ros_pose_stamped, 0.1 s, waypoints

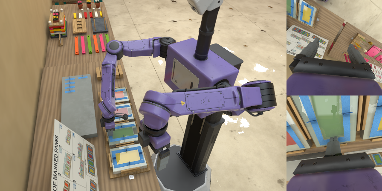R 501 -107 17, 0 0 -100, 28 96 0, 0. L 521 334 423, 0 0 -100, 0 100 0, 94. Base. Camera 765 673 1054, -38 -63 -68, -87 49 2
right_pose: {position: {x: 0.5014, y: -0.1073, z: 0.0167}, orientation: {x: 0.143, y: 0.990, z: 0.002, w: 0.000}}
right_gripper: {position: 0.0004}
left_pose: {position: {x: 0.5205, y: 0.3341, z: 0.4234}, orientation: {x: 0.000, y: 1.000, z: 0.000, w: 0.000}}
left_gripper: {position: 0.0940}
base: {forward: 0.0000, left: 0.0000, turn_left: 0.000}

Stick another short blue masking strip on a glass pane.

right_pose: {position: {x: 0.5015, y: -0.1074, z: 0.0183}, orientation: {x: 0.143, y: 0.990, z: -0.003, w: -0.002}}
right_gripper: {position: 0.0005}
left_pose: {position: {x: 0.5205, y: 0.3341, z: 0.4234}, orientation: {x: -0.001, y: 1.000, z: 0.000, w: 0.000}}
base: {forward: 0.0002, left: 0.0000, turn_left: 0.001}
